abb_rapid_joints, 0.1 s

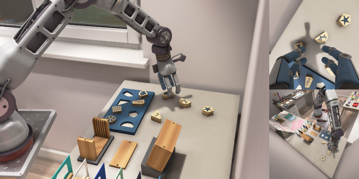R joints -35 44 89 -7 37 108, 855 369 79, 18 3 -98, 38 -93 4, 44, tips 18 -30 147, 18 30 147, -18 30 146, -18 -30 146. Torso joints 360. Base. Camera 847 -755 785, -11 84 -53, 99 9 -6
MoveAbsJ [-35.3,44.2,89.3,-7.3,37.1,108.4], vmax, fine, tool0;
g_MoveTo 43.7;
Set_thumb [18.4,-30.0,146.9];
Set_index [18.4,29.7,146.7];
Set_middle [-18.4,29.6,146.4];
Set_ring [-18.4,-30.0,146.5];
Set_torso [359.6];
Set_base [0.0,0.0,0.0];

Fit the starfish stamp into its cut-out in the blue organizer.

MoveAbsJ [-30.6,49.9,77.4,-5.0,47.0,106.4], vmax, fine, tool0;
g_MoveTo 43.2;
Set_thumb [18.4,-29.8,146.8];
Set_middle [-18.4,29.9,146.8];
Set_ring [-18.4,-29.6,146.5];
